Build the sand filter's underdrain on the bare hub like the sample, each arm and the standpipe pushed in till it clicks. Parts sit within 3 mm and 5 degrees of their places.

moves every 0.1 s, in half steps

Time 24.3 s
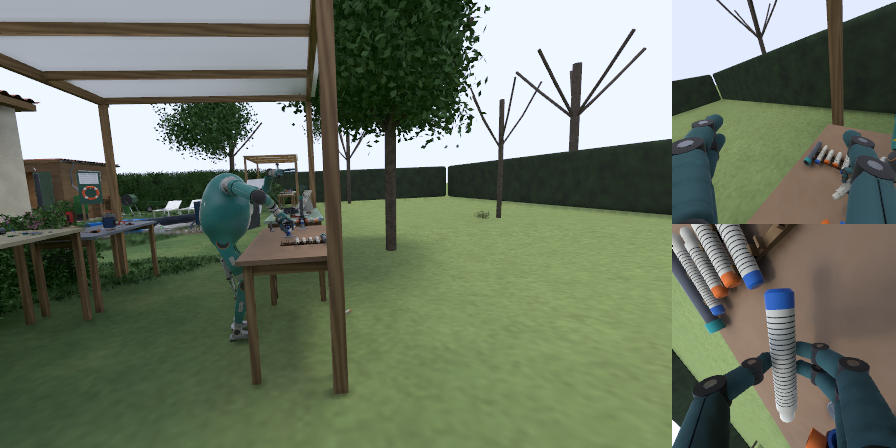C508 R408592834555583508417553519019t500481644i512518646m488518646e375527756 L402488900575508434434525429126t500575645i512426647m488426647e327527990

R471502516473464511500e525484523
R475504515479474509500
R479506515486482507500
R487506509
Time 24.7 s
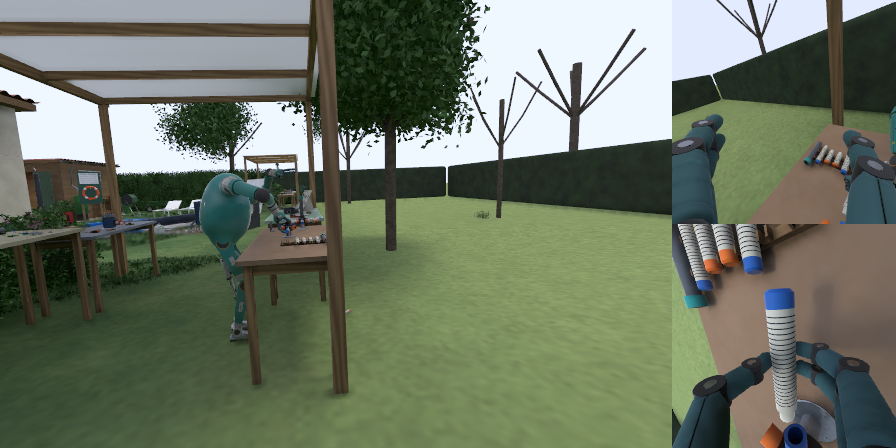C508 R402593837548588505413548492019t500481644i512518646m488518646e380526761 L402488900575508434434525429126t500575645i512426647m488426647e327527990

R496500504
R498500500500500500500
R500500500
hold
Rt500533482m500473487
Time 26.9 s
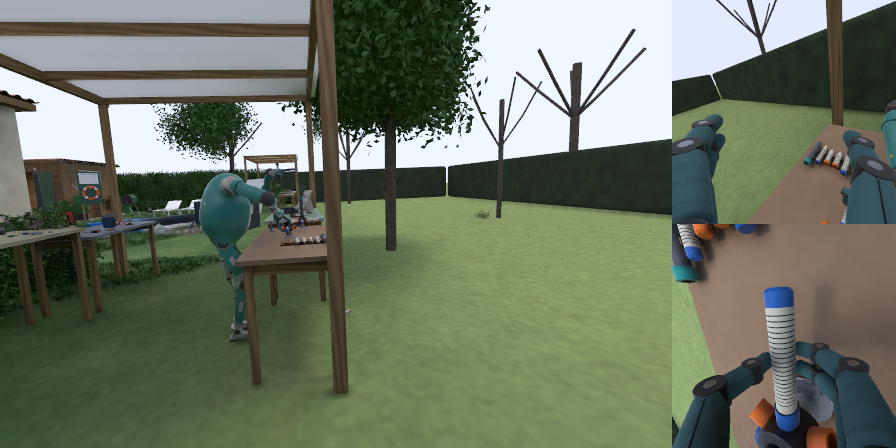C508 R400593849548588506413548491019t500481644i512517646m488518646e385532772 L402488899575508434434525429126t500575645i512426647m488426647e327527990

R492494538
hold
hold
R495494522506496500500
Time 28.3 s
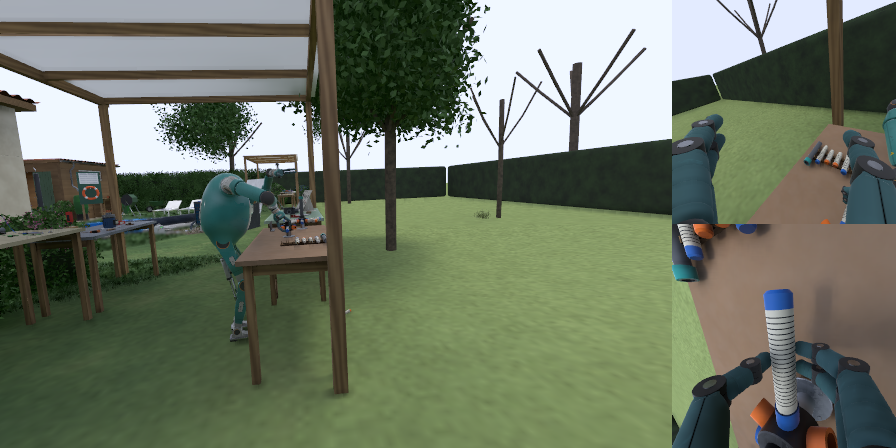C508 R400593848547588507413548491022t500479645i512518647m488519646e385531771 L402488900575508434434525429126t500575645i512426647m488426647e327527990

R498494494t500497499i500503499m500503499
R496492496
R490480499m500502500
R486468499500502500500t500499500i500503500m500503500
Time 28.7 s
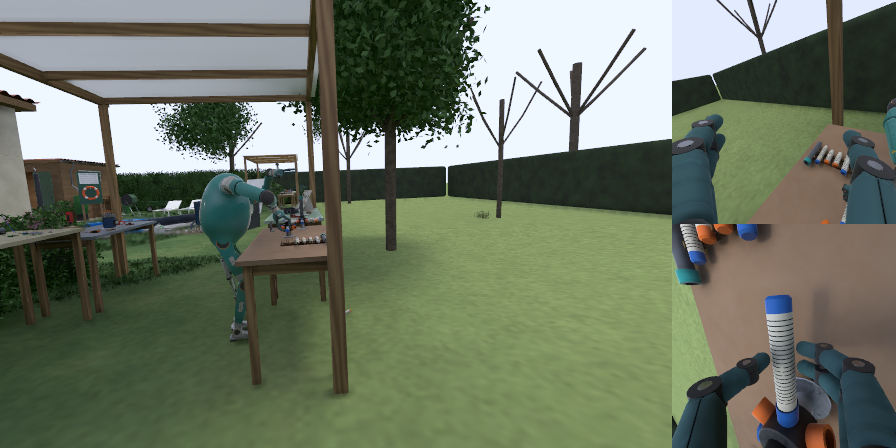C508 R399591847547588507413548491029t500476644i512522646m488522646e385530770 L402488900575508434434525429126t500575645i512426647m488426647e327527990

R498464502504512500500t500499501i500503501m500503501
R514466503510522501500t500499501
R528466504514534501500t500499501
R534464500518542499500i500501500
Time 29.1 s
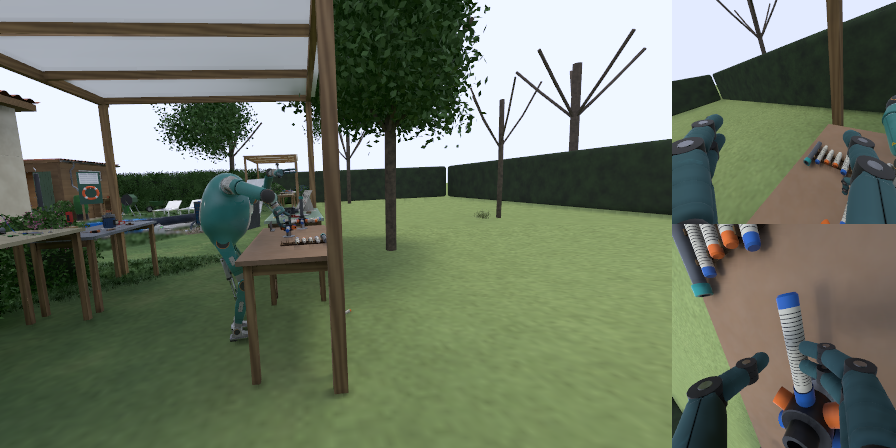C508 R401583848548588505412548507032t500475645i512524647m488525647e386528771 L402488900575508434434525429126t500575645i512426647m488426647e327527990

R536464498522548497500
R538466492524552495500
R539470488528552492500
R539476484529550490500
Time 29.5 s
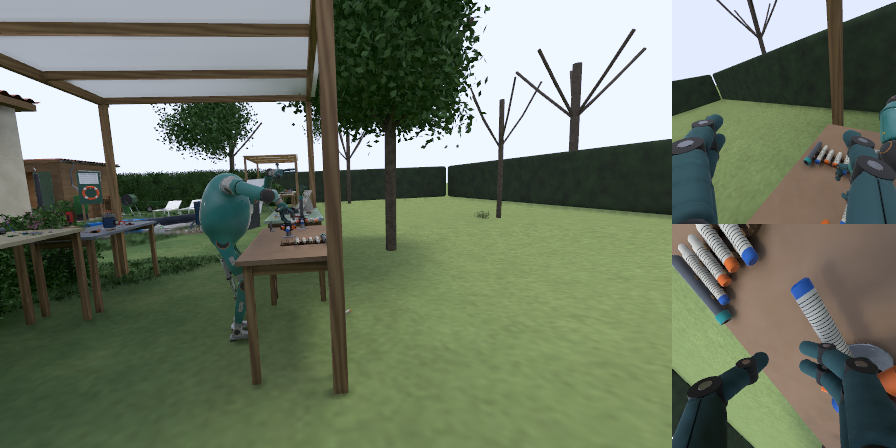C508 R409576846552586502424545547033t500474645i512525647m488525647e386528770 L402488900575508434434525429126t500575645i512426647m488426647e327527990

R537478478531548490500
R535482474533546490500
R532488468535546490500
R528494463535546490500
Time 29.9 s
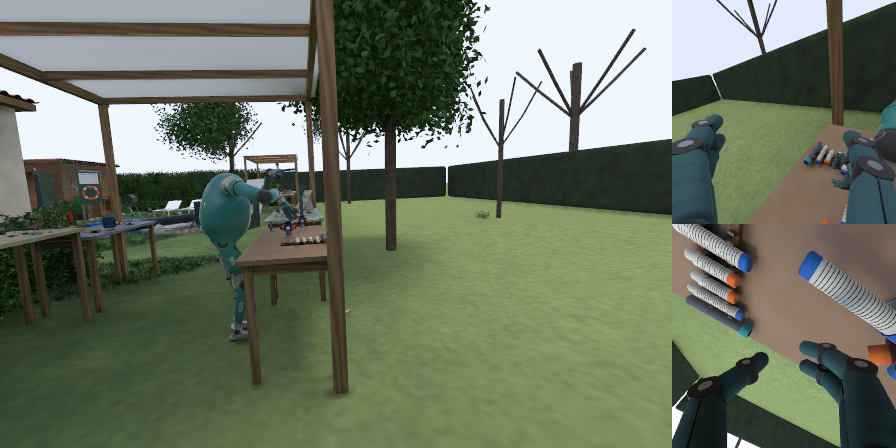C508 R417572841558581503449534579033t500474645i512525647m488525647e381529764 L402488900575508434434525429126t500575645i512426647m488426647e327527990

R524498457537544488500
R521504453537542488500
R517510451539542490500
R513514449540542492500
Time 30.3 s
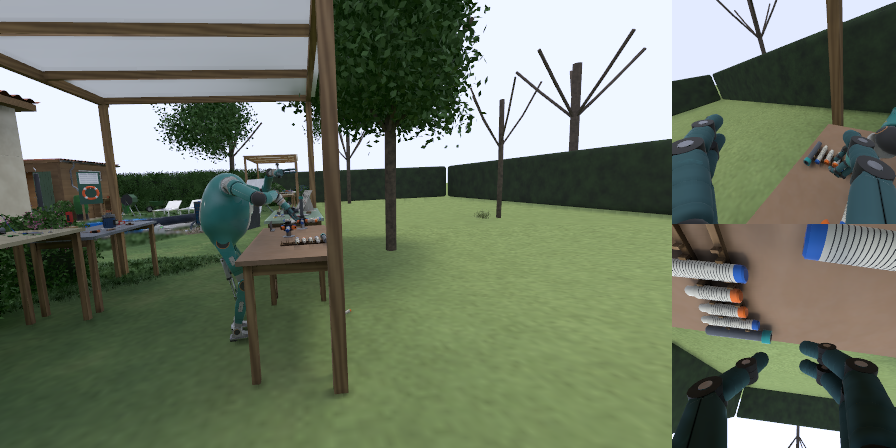C508 R422572831565576505480511597033t500474645i512525647m488525647e373531754 L402488900575508434434525429126t500575645i512426647m488426647e327527990

R509518446540540492500
R505520446540540494500
R501524444542540496500
R499526444542538498500
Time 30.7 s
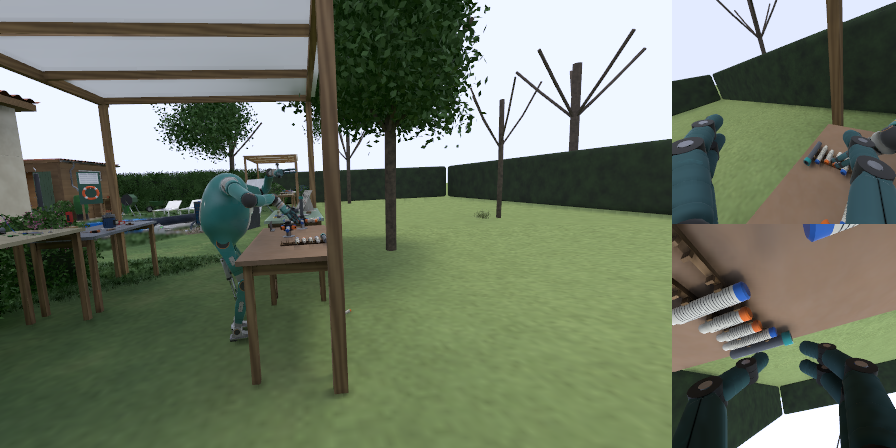C508 R423577820569572507511480597033t500474645i512525647m488525647e360532744 L402488900575508434434525429126t500575645i512426647m488426647e327527990

R497528444542538500500
R495528448544540500500
R493528450544540504500
R491528451542540506500
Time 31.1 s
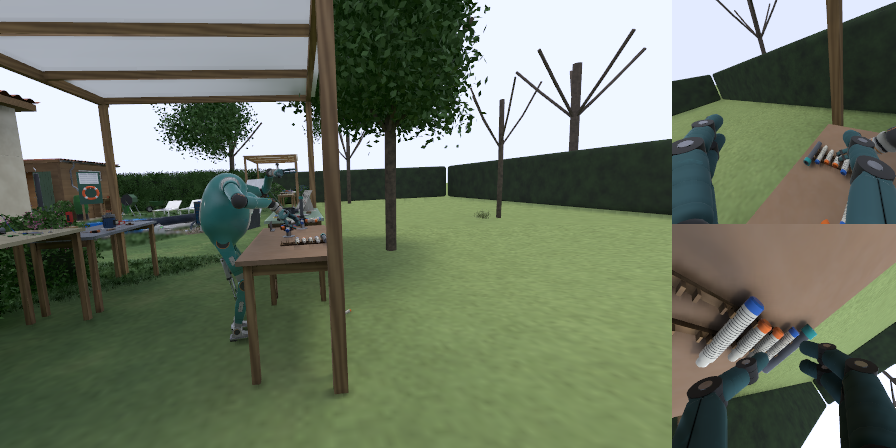C508 R423583808570571510538452579033t500474645i512525647m488525647e347532737 L402488900575508434434525429126t500575645i512426647m488426647e327527990

R490526455540540510500
R490526461539542512500
R492524466539542514500
R492524470535540516500
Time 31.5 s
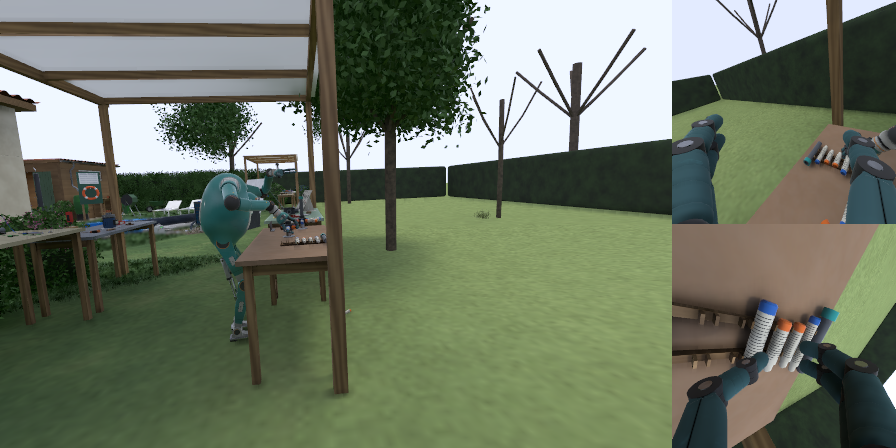C508 R421588800566574510563437546033t500474645i512525647m488525647e338535734 L402488900575508434434525429126t500575645i512426647m488426647e327527990

R493522474529538518500
R495520478525534515500
R497520484519526513500
R499520488511518511500
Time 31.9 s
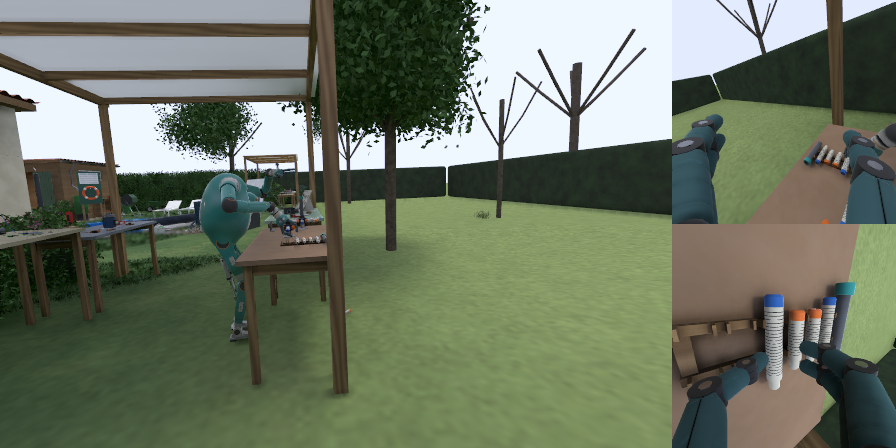C508 R419593795560580509578440517033t500474645i512525647m488525647e334538734 L402488900575508434434525429126t500575645i512426647m488426647e327527990

R502510494506510504500
hold
R500500500
hold
hold
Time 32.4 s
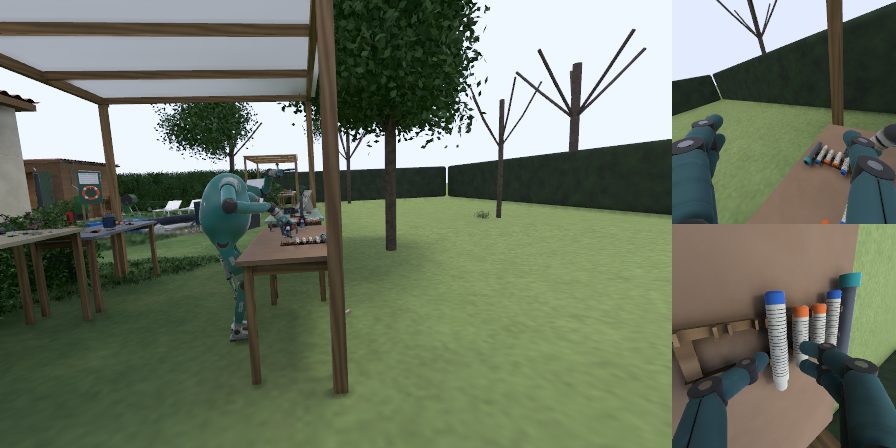C508 R419594794558581509580441512033t500474645i512525647m488525647e334540735 L402488900575508434434525429126t500575645i512426647m488426647e327527990

hold
R504510502
R510520503500498502500
R514528505
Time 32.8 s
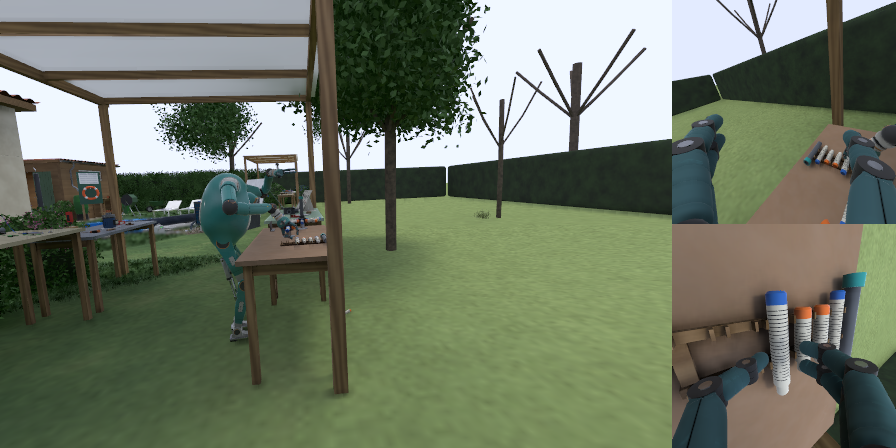C508 R420596794558581509580441512033t500474645i512525647m488525647e335541736 L402488900575508434434525429126t500575645i512426647m488426647e327527990

R516532505
R516532505
R514528503498500500500
R510520501
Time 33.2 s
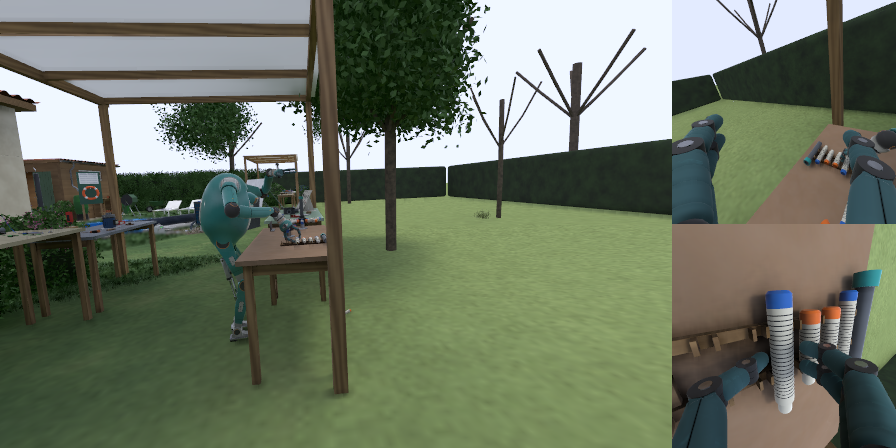C508 R424603795558581509580442513033t500474645i512525647m488525647e337546739 L402488900575508434434525429126t500575645i512426647m488426647e327527990

R506516500
R506510500
R504506500
hold
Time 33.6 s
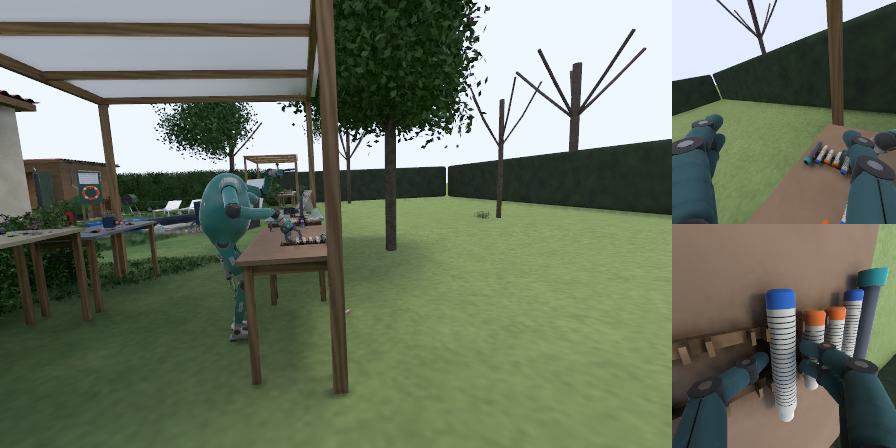C508 R425605796558581509580442513033t500474645i512525647m488525647e337547740 L402488900575508434434525429126t500575645i512426647m488426647e327527990

hold
Rt500499500
hold
Rt500504500i500496500m500496500
Ri500495500m500495500
Rt500504500m500495500
Rt500504500i500495500m500495500
Rt500504500i500495500m500495500
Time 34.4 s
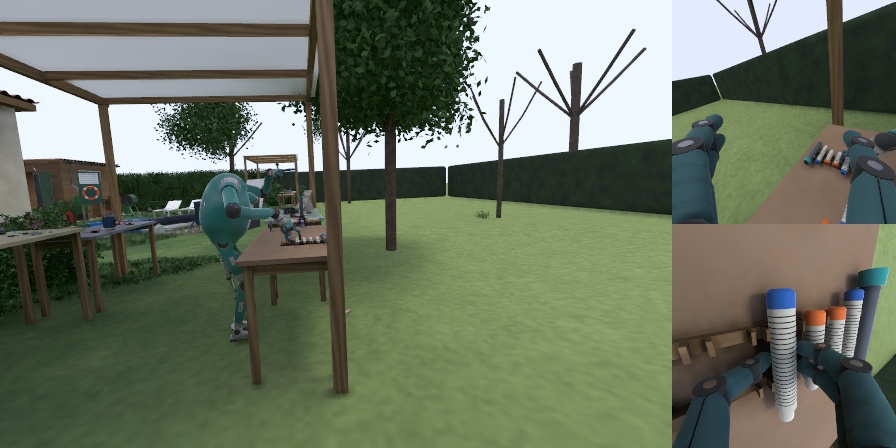C508 R425605795558581509580442513025t500478645i512520647m488520647e337547740 L402488900575508434434525429126t500575645i512426647m488426647e327527990

Rt500501500i500499500m500499500
Rt500513495i500490496m500489496
Rt500527487i500480491m500479491
R500498500t500535479i500472486m500471486
R500478502t500534480i500473487
R500456504502500500500i500472487
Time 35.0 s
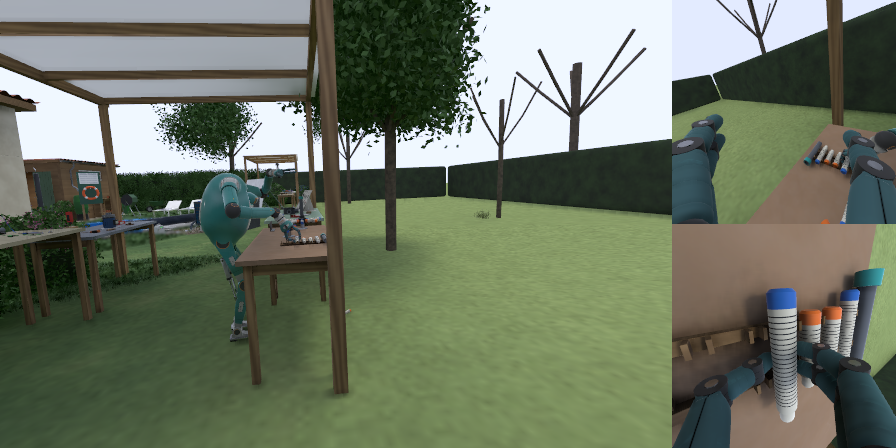C508 R425602796558581509580442513019t500482644i512519646m488519646e337547739 L402488900575508434434525429126t500575645i512426647m488426647e327527990

R503444518508502498500t500533481m500471486
R504444536518506499500
R507448560532510502500
R510454581544512506500
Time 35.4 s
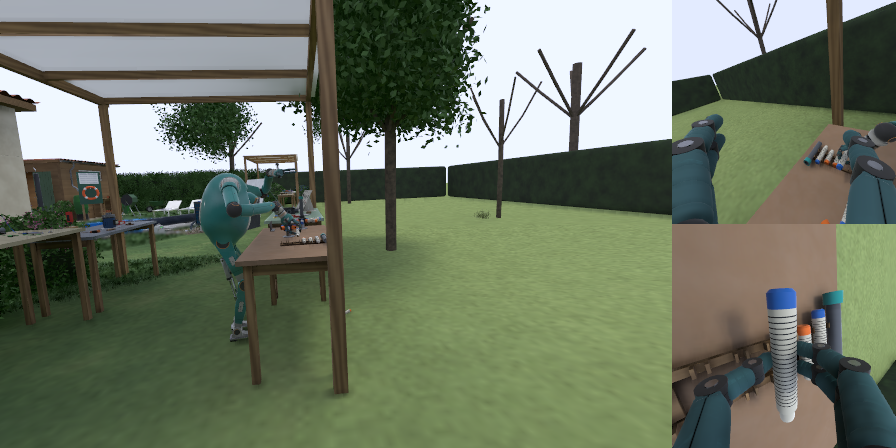C508 R426591805558579519581441499019t500482644i512519646m488518646e339545739 L402488900575508434434525429126t500575645i512426647m488426647e327527990

R517458599551514511500
R520464607553514517500
R524472611551512525500
R524478615549510529500
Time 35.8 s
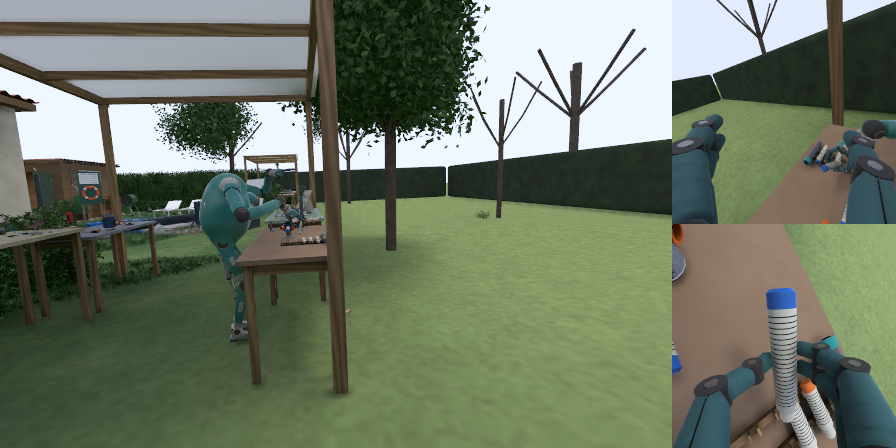C508 R429584826551576541586457474019t500482644i512519646m488518646e348555750 L402488900575508434434525429126t500575645i512426647m488426647e327527990

R526484620546508533500
R526492618542508538500
R526498620538508542500
R523504621532508546500
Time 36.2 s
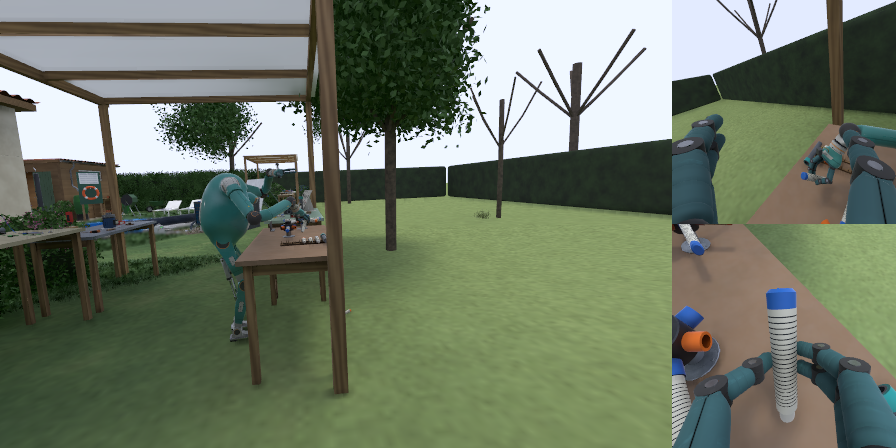C508 R435582855530571564591498460019t500482644i512519646m488518646e362562768 L402488900575508434435525429126t500575645i512426647m488426647e327527990

R520508621523510551500
R516512621515510555500
R512516615507510554500
R506518610497510556500
